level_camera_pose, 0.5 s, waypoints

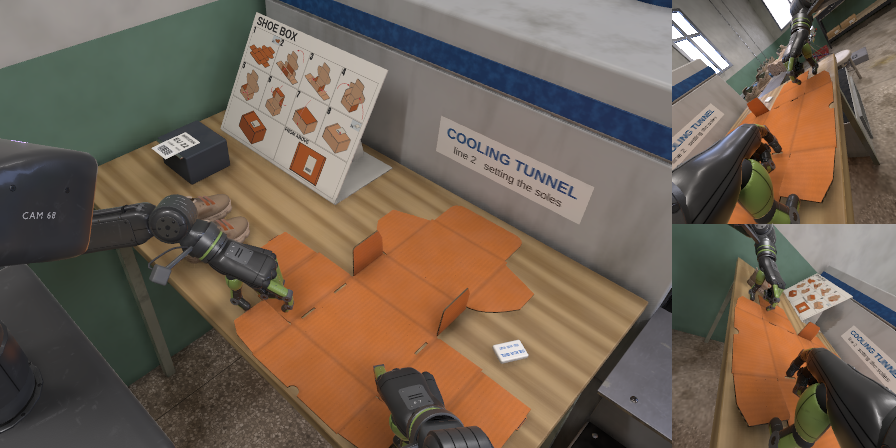R 77 744 403, -7 97 24, -25 -25 93, 40, tips 13 9 114, 15 83 115, 6 44 75, -10 40 67, -21 39 60. L -120 747 602, 24 97 -7, -93 25 25, 41, tips 14 -8 115, 15 -83 115, 6 -44 75, -10 -40 67, -21 -39 60. Base. Camera 770, 0 67 74, 100 0 0
R519686351493597524475475593040t500500500i500500500m500500500r500500500l500500500 L470687400524597493407525525041t500500500i500500500m500500500r500500500l500500500 B500500500

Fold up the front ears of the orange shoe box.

R520680350492597525475474593037t503502499i499500500m500499501l500499500 L474680395525597492407526525037t502496499i499501500m500501500l500500501
